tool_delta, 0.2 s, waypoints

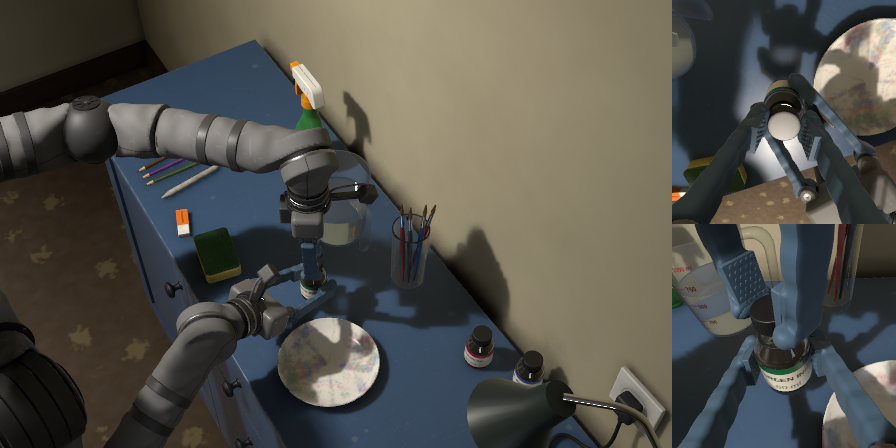R -55 1261 914, 64 37 67, 72 0 -69, 40. L -59 1202 910, 0 100 0, -4 0 -100, 30. Camera 2131, -1 77 64, 100 2 0

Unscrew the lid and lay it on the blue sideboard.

R501500500500500500490 L500500500500500500491
